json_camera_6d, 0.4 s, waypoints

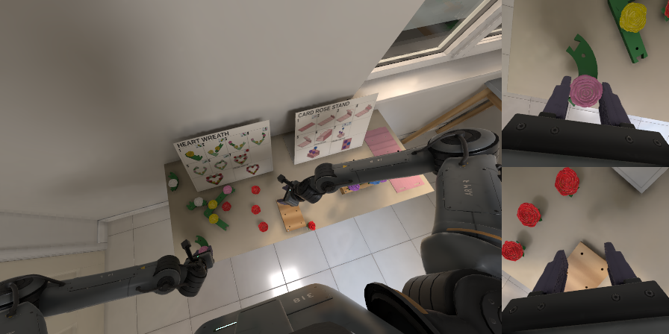R 149 130 791, -27 23 94, 43 -84 33, 57. L -198 360 726, -9 9 99, 95 -30 12, 43. Base. Camera 892, 0 -36 -93
{"right": {"position": [0.149, 0.130, 0.791], "rotation": [-0.861, -0.493, -0.128, 0.432, -0.841, 0.326], "gripper": 0.057}, "left": {"position": [-0.198, 0.360, 0.726], "rotation": [-0.309, -0.949, 0.061, 0.946, -0.301, 0.118], "gripper": 0.043}, "base": [0.000, 0.000, 0.000]}

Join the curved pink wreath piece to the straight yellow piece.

{"right": {"position": [0.149, 0.130, 0.791], "rotation": [-0.861, -0.493, -0.128, 0.432, -0.840, 0.327], "gripper": 0.057}, "left": {"position": [-0.187, 0.352, 0.725], "rotation": [-0.038, -0.996, 0.080, 0.999, -0.037, 0.017], "gripper": 0.034}, "base": [0.000, 0.000, 0.000]}
